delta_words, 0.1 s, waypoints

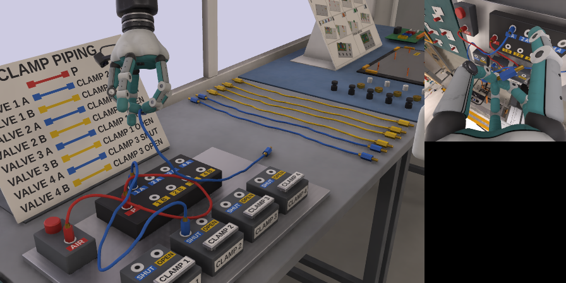R -129 346 811, 7 85 -52, 99 -1 11, 2, tips 0 -10 133, 89 -29 145, 7 7 132, -4 5 132, -89 -29 145. Base. Camera 558, 0 45 89, 100 1 0

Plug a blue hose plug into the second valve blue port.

R left 3 down 36 near 1 tipnear 6 cw 3 tipleft 3 close 2t500511491i500500500m494494494r505493493l500500500 B500501500
